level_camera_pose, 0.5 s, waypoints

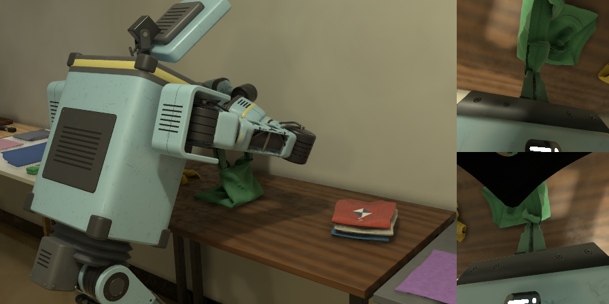R -43 482 1670, 15 97 17, 75 0 -66, 4. L 48 482 1773, 4 100 2, -74 1 67, 3. Base. Camera 1408, -1 26 97, 100 5 0
R489620668515597517575500434004 L512620693504600502426501567003 B500500500

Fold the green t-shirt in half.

R489620667515597517575500434007 L512620693503600502426501567000 B500519500
